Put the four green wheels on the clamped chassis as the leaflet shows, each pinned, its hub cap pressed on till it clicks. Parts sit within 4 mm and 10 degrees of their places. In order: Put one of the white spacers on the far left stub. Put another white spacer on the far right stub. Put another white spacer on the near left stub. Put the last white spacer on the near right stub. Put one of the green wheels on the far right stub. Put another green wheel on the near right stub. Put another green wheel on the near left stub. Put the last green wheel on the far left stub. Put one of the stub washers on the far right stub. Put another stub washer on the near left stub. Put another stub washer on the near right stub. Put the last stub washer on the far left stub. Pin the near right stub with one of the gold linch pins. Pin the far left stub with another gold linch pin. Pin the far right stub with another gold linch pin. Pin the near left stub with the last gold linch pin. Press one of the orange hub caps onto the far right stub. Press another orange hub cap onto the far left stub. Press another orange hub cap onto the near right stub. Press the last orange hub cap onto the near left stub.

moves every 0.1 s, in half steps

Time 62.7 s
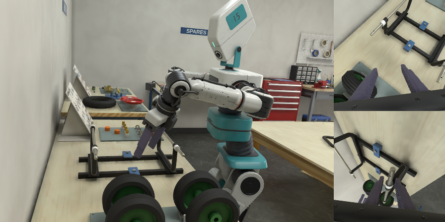C513 R498598601484561423584550523034e518542726 L489583480467589531550489586071e579538486

R505476531 L495496462498486496500
R505464557 L492494444496472495500
R504458578502498497500 L490494433494458494500
R493464592505500496500 L488496434492452498500
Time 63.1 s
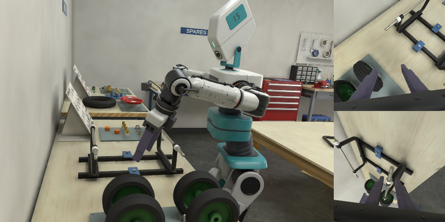C513 R499591613485562423584549523034e527537737 L487582469465591522531489594071e576537487

R482474602507500497500 L489500442488452504500
R473488605509498494500 L492502451487450506500
R469500605510500492500e554506538 L494502456490448505500
R464506605513500489500 L493504458493454503500
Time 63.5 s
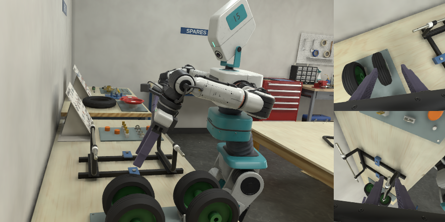C513 R494588632487566426585545525034e541538749 L485582458459591503499497600071e580538486

R460510607517502487500 L495506462495462501500
R460512607517504487500 L498514473496474500500
R460512607519504488500 L498520487498486499500
R459512606518502490500e506490501 L500514496
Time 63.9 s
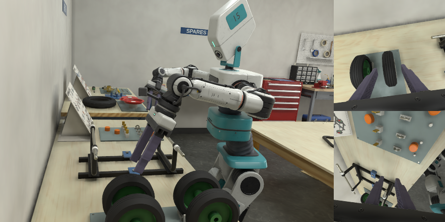C513 R486589656491575434589535528034e547539752 L484585451459591489474500597071e580538486

R457512605515502491500 Le502500501
R461512598511502493500
R466512587509502494500 L499498502
R472510565
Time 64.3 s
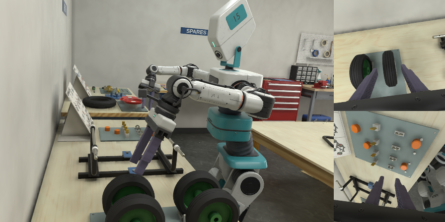C513 R478592678495581441592527530034e547537752 L484586451460591489473500596071e580538486

R479506541
R491504523503502499500
hold
R499500502502500501500
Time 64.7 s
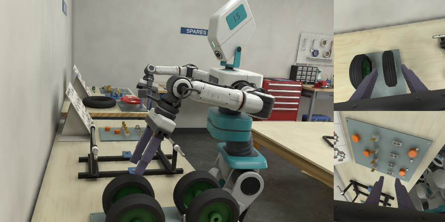C513 R474593686496582443592525529034e547538752 L484586451460591489473500596071e580538486

hold
L500502500
L501516498
L499534497
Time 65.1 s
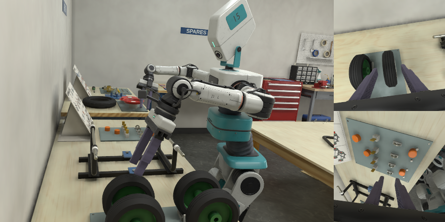C513 R474593686496582443592525530034e547538752 L484587451460591489473500596071e580539486

L499548497
L499556497
L501554498
L501544498
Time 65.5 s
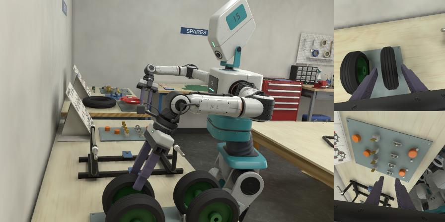C513 R474593686496582443592525530034e547538752 L484599450460591489473500596071e581541486

L500530500
L500518500
L502508501
hold
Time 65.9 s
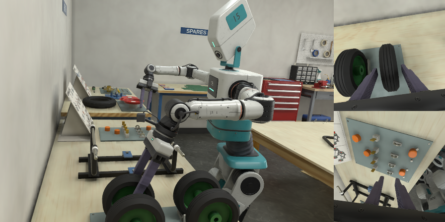C513 R474593686496582443592525530034e547538752 L484603450460591489473500596071e582542486

hold
hold
L497500501500500500460
L497500501500500500460
L500500500500500500460
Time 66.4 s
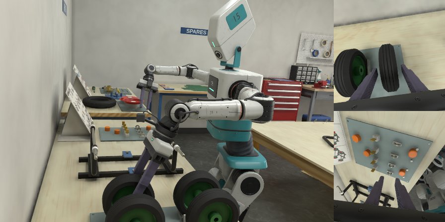C513 R474593686496582443592525530034e547538752 L484603451460591489473500596071e581541486

hold
L500500500500500500460
L500500500500500500460
L500500500500500500490
L500500500500500500490
L500492500500500500490
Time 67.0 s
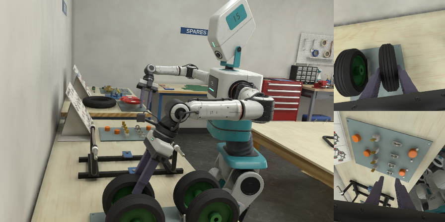C513 R474593686496582443592525530034e547538752 L484603450460591488473500596044e581542486

L500476500
L499460502
L499456506
R500500500 L496458518
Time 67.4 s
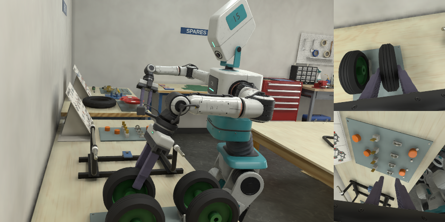C513 R474593686496582443592525530034e547538752 L484597451460591489473500596044e581541486

L492462540501500503500
L489462561
L487460579501500505500
L482454592501502505500
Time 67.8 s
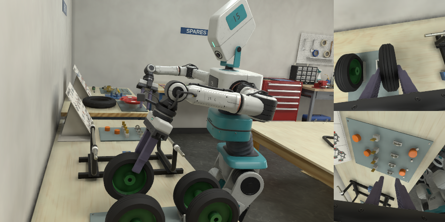C513 R474593686496582443592525530034e547538752 L483590461459591489472500596044e583540486

L483454597502502504500
L480456598503502507500
L480458598503502507500e491486504
L480456598503502507500e484480504
